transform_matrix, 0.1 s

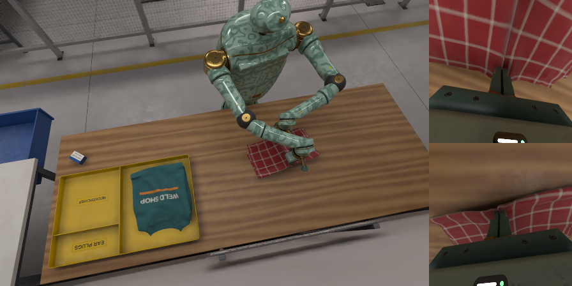R 599 -16 48, 1 1 -100, -4 -100 -1, 2. L 443 -17 45, -1 0 -100, -3 -100 1, 2. Base. Camera 811 -525 1137, -40 14 -91, 39 92 -3
right matrix: 0.999 -0.040 0.009 0.599 -0.040 -0.999 0.009 -0.016 0.008 -0.009 -1.000 0.048; gripper: 0.002
left matrix: 1.000 -0.027 -0.008 0.443 -0.027 -1.000 -0.005 -0.017 -0.008 0.005 -1.000 0.045; gripper: 0.002
base: 0.000 0.000 0.000

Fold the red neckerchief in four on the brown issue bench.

right matrix: 0.999 -0.039 0.008 0.599 -0.039 -0.999 0.009 -0.016 0.007 -0.009 -1.000 0.051; gripper: 0.000
left matrix: 1.000 -0.027 -0.010 0.443 -0.027 -1.000 -0.004 -0.017 -0.010 0.004 -1.000 0.048; gripper: 0.005
